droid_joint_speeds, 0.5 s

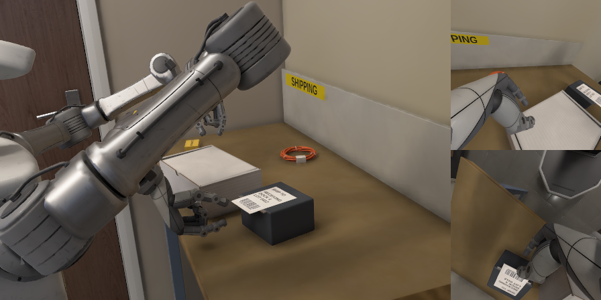R joints 120 41 -96 140 -101 90 140, 435 -141 75, 92 -33 -21, -21 3 -98, 14, tips 15 29 135, 17 72 135, 7 47 80, -11 44 71. L joints 62 60 -34 83 -72 74 -155, 632 169 140, -35 -57 -74, -91 39 13, 15, tips 15 -29 134, 16 -73 136, 7 -47 80, -11 -44 71. Torso joints 549. Base. Camera -45 -881 506, 53 78 -32, 81 -59 -9

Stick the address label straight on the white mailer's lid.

[-0.02, 0.12, -0.08, -0.13, -0.09, -0.09, -0.23, 0.96, 0.002, 0.015, 0.000, 0.000, -0.014, 0.000, 0.000, 0.000, 0.000, 0.000, 0.000, 0.000, 0.00, 0.00, 0.00, 0.00, 0.00, 0.00, 0.00, 0.86, 0.000, 0.000, 0.000, 0.000, 0.000, 0.000, 0.000, 0.000, 0.000, 0.000, 0.000, 0.000, 0.000, 0.000, 0.000, 0.000]
